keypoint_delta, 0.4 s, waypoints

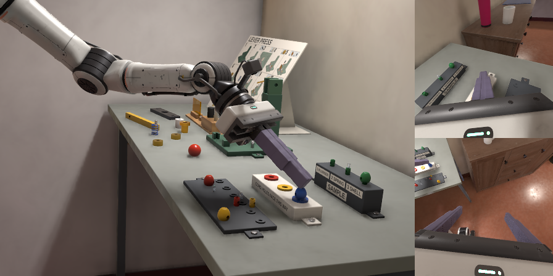R -241 6 432, 44 90 -4, -18 4 -98, 128. L 177 262 825, 63 57 -53, -64 -1 -77, 0. Base. Camera 325, 1 24 97, 100 -6 0

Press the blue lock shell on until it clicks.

R505500500500502500499501500 L498503501498505502498505502 B500500500
